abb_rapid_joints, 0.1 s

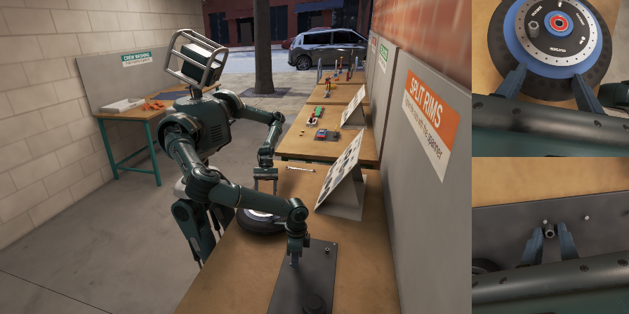R joints 81 48 -108 78 -91 65 24, 508 -324 26, 0 0 -100, -12 99 0, 24. L joints 60 42 -99 125 -139 35 -161, 318 -18 72, 16 -71 -69, -98 -22 0, 70. Torso joints 486. Base. Camera 630 -1032 749, -36 83 -41, 93 37 -8
T_ROB_R: MoveAbsJ [81.1,48.3,-107.8,78.4,-91.0,64.9,24.3], vmax, fine, tool0;
T_ROB_R: g_MoveTo 23.5;
T_ROB_L: MoveAbsJ [60.3,42.0,-99.3,125.2,-139.0,35.2,-161.1], vmax, fine, tool0;
T_ROB_L: g_MoveTo 69.9;
Set_torso [486.4];
Set_base [0.0,0.0,0.0];

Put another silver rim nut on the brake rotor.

T_ROB_R: MoveAbsJ [81.1,48.3,-107.8,78.3,-91.0,64.9,24.3], vmax, fine, tool0;
T_ROB_L: MoveAbsJ [60.1,41.6,-99.7,124.5,-139.0,35.8,-161.2], vmax, fine, tool0;
Set_base [-0.1,-0.1,0.0];
